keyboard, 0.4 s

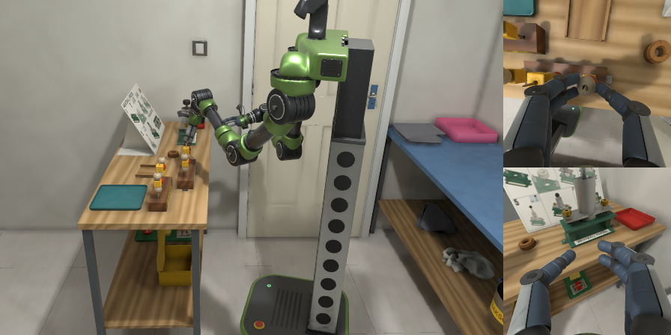R -118 783 2202, -88 34 32, 34 0 94, 32, tips 0 -26 146, 12 24 147, -12 24 147. L -263 758 1879, -30 94 -14, -6 13 99, 22, tips 0 20 146, 12 -18 147, -12 -19 147. Base. Camera 904, 2 42 91, 100 -4 0

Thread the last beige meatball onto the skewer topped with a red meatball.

L> x3 thumb 0 2 1
